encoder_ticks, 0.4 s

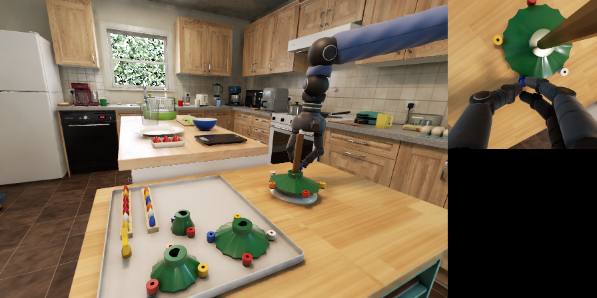R joints 116 60 -125 112 -71 7 104, 684 -432 88, 3 4 -100, 81 58 5, 0, tips 0 -11 176, 15 13 178, -15 5 175. Torso joints 662. Base. Camera 370 261 318, 69 -67 -26, -69 -72 3
3366,2734,624,3322,1237,2130,3227,0,0,-11,176,15,13,178,-15,5,175,662,0,0,2048

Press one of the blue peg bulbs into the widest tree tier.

3365,2735,624,3323,1238,2128,3227,0,0,-2,172,15,0,173,-15,1,174,662,0,0,2048
